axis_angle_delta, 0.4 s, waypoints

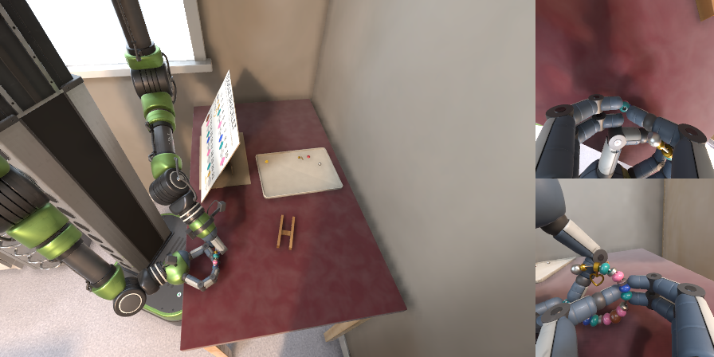R 428 -107 42, 92 38 -2, 38 -92 -3, 6, tips 0 -12 129, 12 12 130, -12 10 130. L 389 -51 32, 23 3 -97, 88 -43 19, 3, tips 0 11 129, 12 -11 132, -12 -8 130. Base. Camera 625 -303 732, -20 61 -77, 94 35 2

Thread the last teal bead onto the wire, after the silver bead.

right position: 0.0 0.0 0.0; gripper: 0.0; thumb: 0.0 0.2 -0.1; index: 0.0 -0.4 -0.2; middle: 0.0 -0.1 -0.1
left position: 0.0 -0.1 -0.4; rotation: -1.00 0.02 0.00 7.4; gripper: 0.0; thumb: 0.0 -0.2 0.0; index: 0.0 0.5 -0.2; middle: 0.0 0.0 0.0
base: 0.0 0.0 0.0
